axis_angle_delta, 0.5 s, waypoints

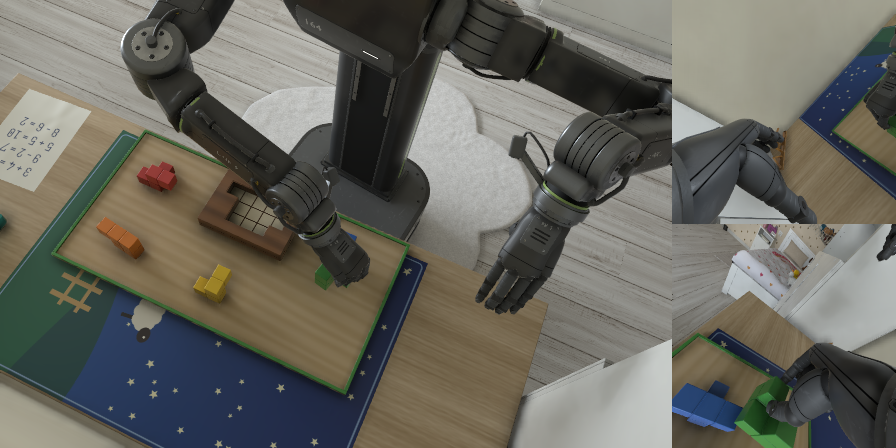R 447 209 119, 1 0 -100, 8 100 0, 11, tips 13 22 104, 12 55 105, 5 37 54, -8 33 49, -18 33 44. L 405 406 311, 0 0 -100, -100 0 0, 81, tips 13 10 103, 18 -89 104, 3 -90 105, -11 -90 102, -24 -88 86. Base. Camera 787 324 1006, -41 -18 -90, -52 85 7

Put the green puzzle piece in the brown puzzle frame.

right position: -1.9 -14.7 0.3; rotation: 0.01 0.01 -1.00 46.3; gripper: 0.0; thumb: 0.1 1.0 -0.2; index: 0.2 -0.9 -0.2; middle: 0.0 0.1 -0.1; ring: 0.0 0.1 -0.1; little: 0.0 0.2 -0.2
left position: 0.0 0.0 0.0; rotation: 0.46 -0.77 -0.45 0.1
base: -0.1 0.0 0.0
